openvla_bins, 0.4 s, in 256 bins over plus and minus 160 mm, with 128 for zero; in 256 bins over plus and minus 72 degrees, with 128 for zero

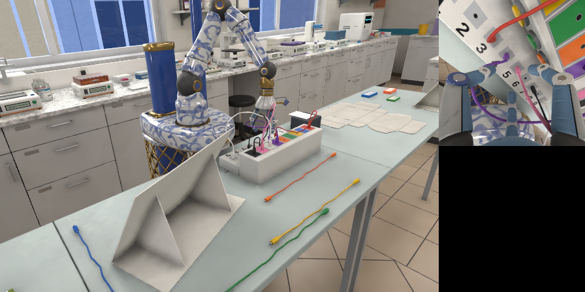R 203 -79 1270, 1 94 34, -42 32 -85, 63, tips 0 -40 147, 34 20 147, -34 20 147. Base. Camera 593, -4 -90 -42

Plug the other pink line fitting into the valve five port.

129 57 94 127 131 128 113 128 130 128 128 128 128 128 128 128 128 128 128
